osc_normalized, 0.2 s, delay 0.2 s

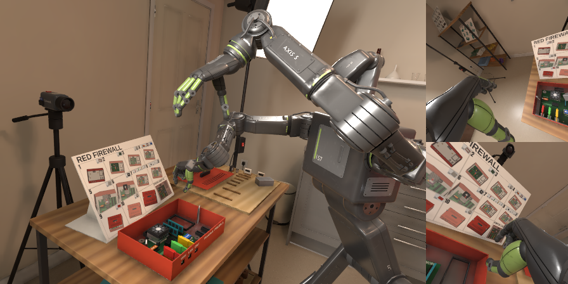R 568 -197 145, 13 -22 -97, 57 -78 26, 23, tips 16 20 124, 16 72 125, 6 43 73, -10 41 65, -21 39 59. L 578 121 478, 0 0 -100, -100 0 0, 96, tips 15 12 123, 21 -106 124, 4 -106 125, -13 -107 122, -28 -104 102. Base. Camera 708 723 568, -25 -93 -25, -97 23 11

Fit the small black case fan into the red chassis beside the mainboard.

[-0.191, -0.253, -0.001, 0.025, 0.028, -0.166, 0.31, 0.000, 0.000, 0.000, 0.000, 0.000, 0.000, 0.000, 0.000, 0.000, 0.000, 0.000, 0.000, 0.000, 0.000, 0.000, 0.001, -0.002, 0.000, 0.000, 0.000, 0.000, -1.00, 0.000, 0.000, 0.000, 0.000, 0.000, 0.000, 0.000, 0.000, 0.000, 0.000, 0.000, 0.000, 0.000, 0.000, 0.000, 0.000, 0.000, 0.000]
